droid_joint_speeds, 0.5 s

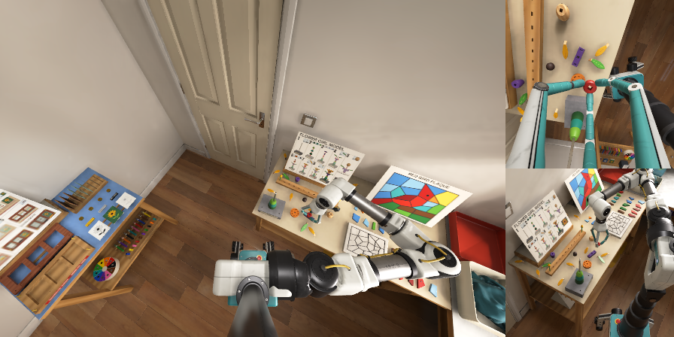R joints 74 88 -83 132 -97 84 86, 298 -322 192, 0 0 -100, -75 67 0, 23, tips 0 -18 199, 16 9 199, -15 9 199. Torso joints 416. Base. Camera 49 -11 1154, 49 1 -87, 2 -100 -1

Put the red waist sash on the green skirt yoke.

[0.42, -0.83, 0.04, -0.23, 0.29, 0.36, 0.23, 0.96, 0.000, 0.000, 0.000, 0.000, -0.003, -0.002, 0.002, 0.002, -0.002, 0.000, 0.000, 0.000, 0.000]
